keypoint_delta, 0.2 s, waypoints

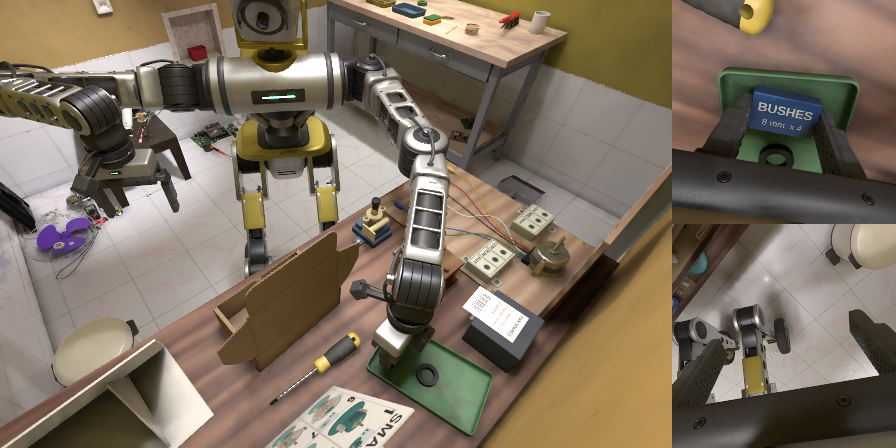R -372 493 496, 0 100 0, -99 0 -15, 110. L 120 618 270, 0 100 1, 67 0 74, 54. Base. Camera 647, 1 73 68, 100 -2 0

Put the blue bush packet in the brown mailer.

R500500500 L496455503495501494501499500
